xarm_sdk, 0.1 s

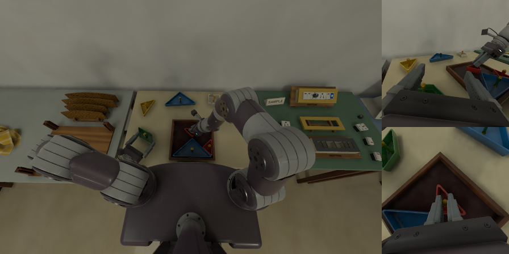R 410 2 69, 29 45 -85, 83 -55 0, 15. L 315 255 126, 87 -48 -7, -49 -87 -10, 94. Base. Camera 7 3 837, 48 1 -88, 2 -100 0
right.set_servo_cartesian([410.1, 2.2, 68.7, -179.7, -32.2, 56.3])
right.set_gripper_position(134)
left.set_servo_cartesian([314.5, 254.8, 125.6, -126.4, -83.2, -82.9])
left.set_gripper_position(850)
base.move(0.0, 0.0, 0.0)

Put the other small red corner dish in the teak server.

right.set_servo_cartesian([410.0, 2.2, 63.2, -179.8, -32.2, 56.3])
right.set_gripper_position(0)
left.set_servo_cartesian([314.6, 254.7, 125.5, -125.7, -83.1, -83.6])
base.move(0.0, 0.1, 0.0)
